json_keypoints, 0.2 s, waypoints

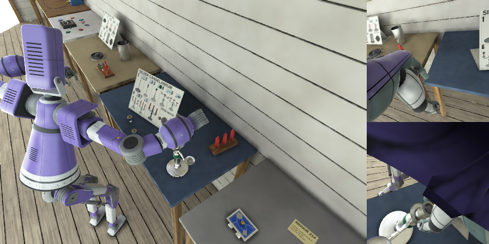R 226 -571 213, 2 0 -100, 0 100 0, 43, tips 15 18 124, 23 76 126, 6 76 126, -10 41 66. L 381 264 252, 4 -34 -94, -100 -9 -1, 37, tips 15 -11 124, 15 -82 125, 6 -44 74, -10 -40 66. Base. Camera -386 -907 1035, 65 31 -70, 43 -90 -1
{"right": {"points": [223.5, -571.1, 333.1, 225.7, -602.4, 213.2, 225.7, -539.7, 213.2], "thumb": [15.2, 17.8, 124.3], "index": [23.3, 75.5, 125.6], "middle": [5.8, 75.6, 125.7], "ring": [-9.9, 40.5, 66.2]}, "left": {"points": [376.8, 304.9, 365.0, 353.2, 261.7, 251.9, 409.8, 266.8, 252.4], "thumb": [15.2, -11.0, 123.9], "index": [15.5, -82.0, 125.5], "middle": [6.4, -43.8, 74.3], "ring": [-10.0, -39.9, 65.8]}, "base": [0.0, 0.0, 0.000]}

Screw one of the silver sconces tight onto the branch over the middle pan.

{"right": {"points": [224.5, -571.1, 332.2, 226.0, -602.4, 212.2, 222.9, -539.6, 212.2], "thumb": [15.1, 17.5, 124.3], "ring": [-9.8, 40.5, 66.3]}, "left": {"points": [376.4, 305.2, 364.8, 352.7, 261.9, 251.8, 409.4, 267.0, 252.3], "thumb": [15.1, -11.1, 123.9], "index": [15.5, -82.1, 125.5], "middle": [6.4, -43.8, 73.8], "ring": [-10.0, -40.5, 65.0]}, "base": [-0.1, -0.2, 0.000]}
